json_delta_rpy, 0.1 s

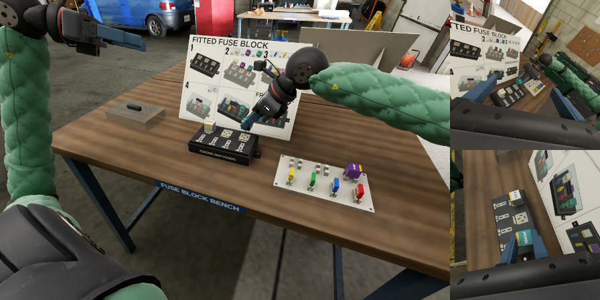R 593 276 96, -8 59 -80, 99 13 0, 27. L 442 484 305, 67 -69 -28, -62 -73 29, 110. Camera 131 53 407, 65 42 -63, 55 -84 0

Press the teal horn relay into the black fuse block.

{"right": {"position": {"x": -0.5, "y": 1.3, "z": -4.9}, "rotation": {"roll": -0.1, "pitch": 0.0, "yaw": 0.6}, "grip": 0.00}}
